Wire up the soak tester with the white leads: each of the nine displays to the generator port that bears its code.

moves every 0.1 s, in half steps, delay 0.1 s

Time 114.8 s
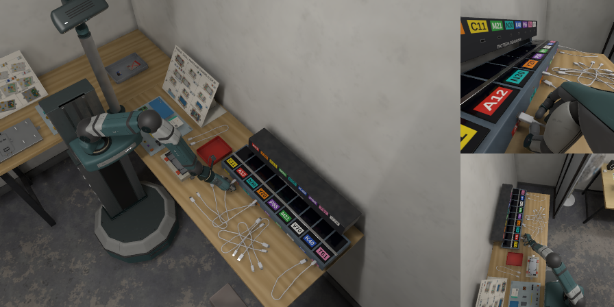C555 R492921492545579541562505422002t518534607i518559608m507543574e409801499

Rt500497500i500495500
Rt500502498i500497498
Rt501510495i502492495m500500498
Rt502518490i503487490m500500497
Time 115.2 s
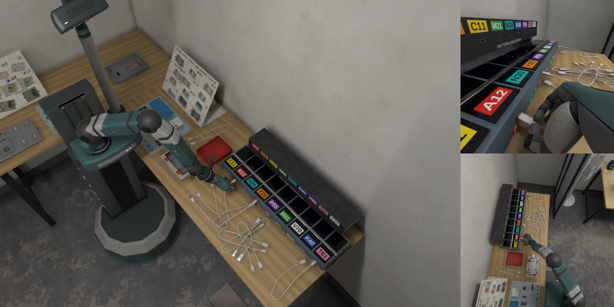C555 R492921492545579541562505422001t518532606i519554608m507543574e409801499

Rt502518489i503484488m500500497
Rt502519489i503482487m500500497
Rm500500497
Rm500500497
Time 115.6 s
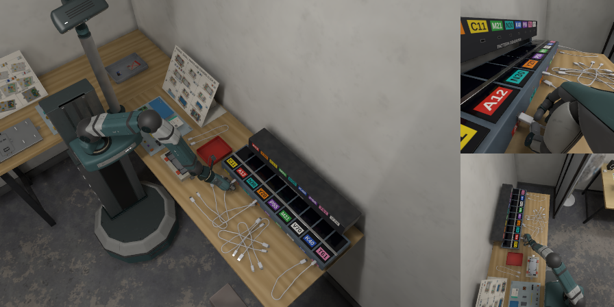C555 R492921492545579541562505422000t518534606i519556608m507543570e409801499

Rm500500497
hold
Ri504482487m500500497
hold
R503498500
R504496502m500501498
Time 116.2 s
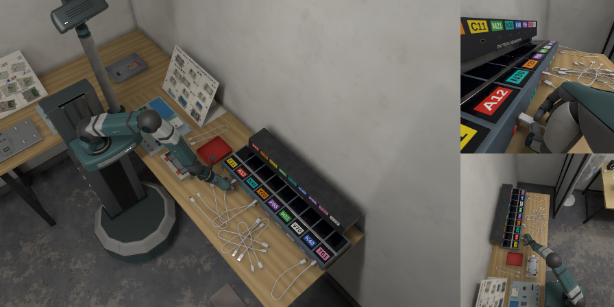C555 R492921492545579541562505422000t517534607i519555608m507544565e409801499

R508496504
R511496507
R513496510
R514496511500498500500
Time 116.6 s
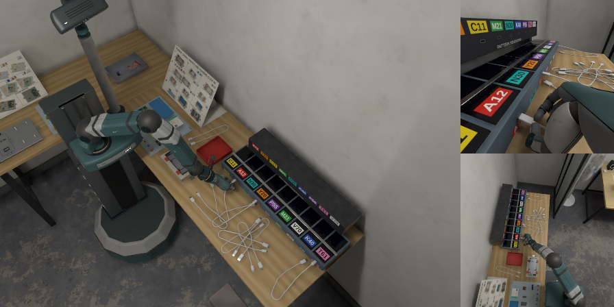C555 R492921492545579541562506422001t516534607i519555608m507544563e409801499

R515496509
hold
R514498504
Rt506520487
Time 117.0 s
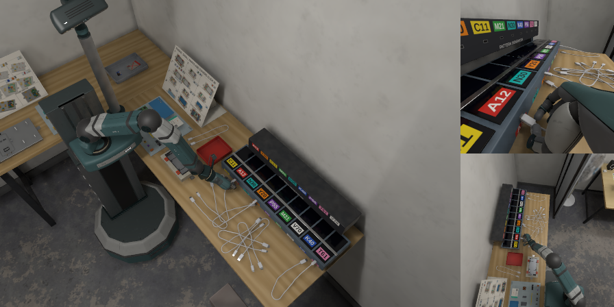C555 R492920494544579542562506422001t514534607i519555608m507545563e409801500

R510498502
hold
hold
hold
